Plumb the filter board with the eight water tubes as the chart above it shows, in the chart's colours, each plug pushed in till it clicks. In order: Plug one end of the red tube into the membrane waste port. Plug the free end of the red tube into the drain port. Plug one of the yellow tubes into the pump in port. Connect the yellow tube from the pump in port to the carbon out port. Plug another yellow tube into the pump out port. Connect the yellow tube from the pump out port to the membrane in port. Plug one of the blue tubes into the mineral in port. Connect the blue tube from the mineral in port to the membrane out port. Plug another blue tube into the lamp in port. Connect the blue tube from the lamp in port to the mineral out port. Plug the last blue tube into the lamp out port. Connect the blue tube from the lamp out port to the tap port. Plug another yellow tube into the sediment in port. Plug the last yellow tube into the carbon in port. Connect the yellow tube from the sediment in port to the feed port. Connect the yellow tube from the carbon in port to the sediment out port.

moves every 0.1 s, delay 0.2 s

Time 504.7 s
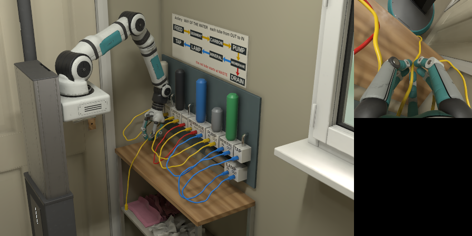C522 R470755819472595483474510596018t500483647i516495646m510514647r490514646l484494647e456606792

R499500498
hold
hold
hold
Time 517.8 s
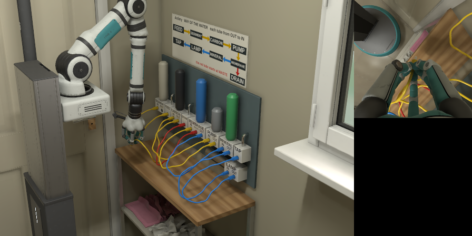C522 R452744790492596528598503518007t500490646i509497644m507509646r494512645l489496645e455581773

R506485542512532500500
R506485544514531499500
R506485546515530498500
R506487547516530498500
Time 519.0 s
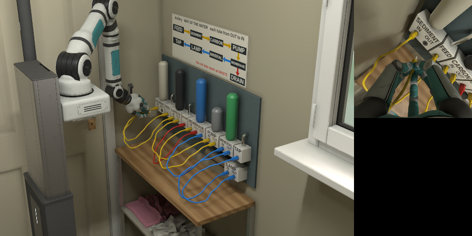C522 R465731848557562555549529417007t500490646i509497644m507509646r495512645l489496645e425591801

R506502505505507499500
R504501502502504499500t500527479i467510470m477469466r520468468l535512469
R502500501501502499500t500522484i473509478m480474474r516473476l529510477
Ri474508479m481475475r516474477l528510478
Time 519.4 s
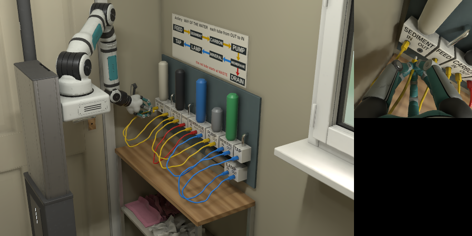C522 R469733854568553551534539414007t500490646i509497644m507509646r495512645l489496645e422599806

hold
Rl528510477
hold
hold
hold
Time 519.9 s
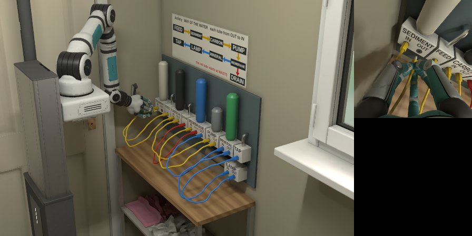C522 R470733855569552550532539414007t500490646i509497644m507509646r494512646l489496645e422600807

R504501502502504497500
R509502504503506495500
R510503505502504496500
R509501504
R507501502
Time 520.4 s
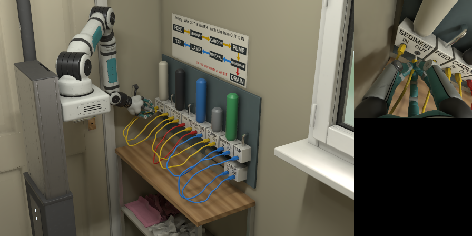C522 R472734856574548547530540413007t500490646i509497644m507509646r494512646l489496645e421603808

R505501500
R503501499
R502501500
R502501500
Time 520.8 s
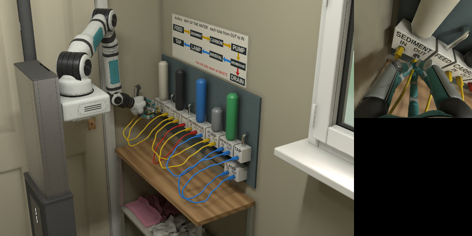C522 R475735858575547547529540413007t500490646i509497644m507509646r494512646l489496645e423606809

R502500500
R502499500t500525481i470509474m479472470r518470472l532511472
R503499500t500527478i467510470m477469465r520468467l535512468
R504499501t500530476i465511466m475467461r522466463l537513464
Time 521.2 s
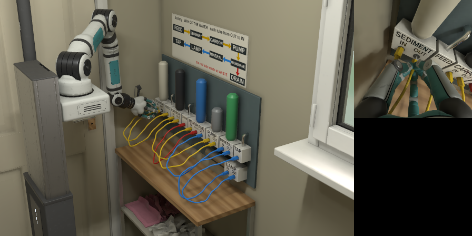C522 R476735858575547547529540413007t500490646i509497644m507509646r494512646l489496645e424606809

R505499502
R506499503
R505500502
hold
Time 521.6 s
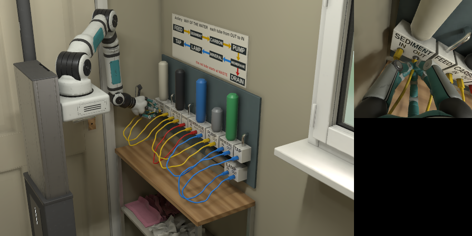C522 R477735859575547547529540413007t500490646i509497644m507509646r495512645l489496645e425606809

hold
R502500499
R503500500
R504500501
R507500502
R509500504
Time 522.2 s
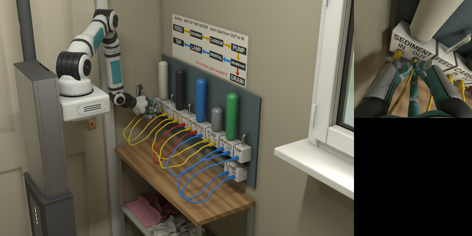C522 R478735859575547547530540413007t500490646i509497644m507509646r495512645l489496645e425606809

R510500505
R512500506
R512500505
R511500505
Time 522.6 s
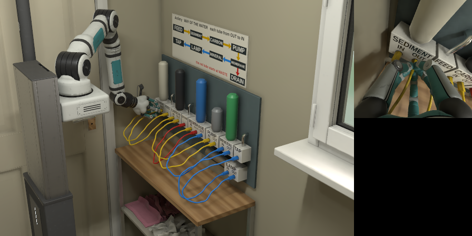C522 R479735860575547547530540413007t500491646i509497644m507509646r494512645l489496645e426606808

hold
hold
R505499502t500525480i469510472m478471467r519469469l533511470
R500499498501501500500t500505492i490503489m491489486r507486487l513505488
R498498496t500480501i517494501m509513499r490510500l486496500
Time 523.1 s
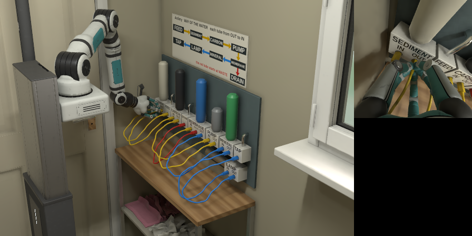C522 R479735860574548547530539413007t500491646i509497644m507509646r494512645l489496645e426606808

R496496495t500476501i527492503m515522501r483519502l475493502
R490492492t500474502i527492505m518525503r481522503l472493503
R486489490t500485501i517495503m511515502r488515502l482495502
R486485491498498499500t500494501m504506501r496505501l494498501
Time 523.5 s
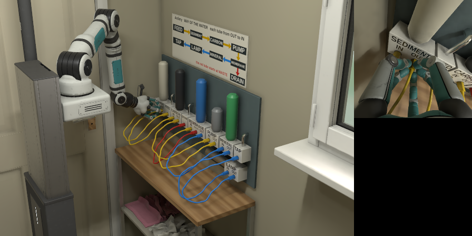C522 R479735859575547547529540413028t500476646i520493644m512517644r488518645l479493644e426605808

R488483491495495499500i502499500
R491485493490490497500t500501500m499499500r501499500
R495490495484485494500l501500500
R497493496481482493500
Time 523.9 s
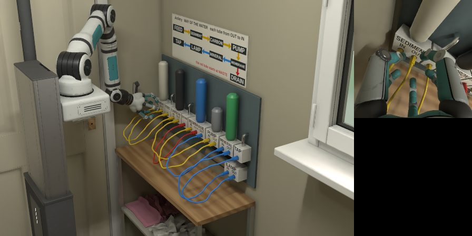C522 R473729856573548548532537413062t500461647i536488647m523532647r477532647l463488647e422599806

R497493496482481493500
R497492496483481493500
R497492496483480492500
R497493496483480492500
